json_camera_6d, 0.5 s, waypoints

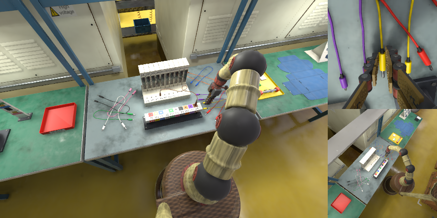R 354 -60 1096, -12 58 81, 10 82 -57, 12. Base. Camera 930, 0 -52 -86
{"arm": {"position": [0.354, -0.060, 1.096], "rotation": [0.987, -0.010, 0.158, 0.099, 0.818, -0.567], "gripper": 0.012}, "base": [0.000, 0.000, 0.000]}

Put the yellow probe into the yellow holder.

{"arm": {"position": [0.353, -0.070, 1.081], "rotation": [0.987, -0.010, 0.158, 0.099, 0.819, -0.566], "gripper": 0.007}, "base": [0.000, 0.000, 0.000]}
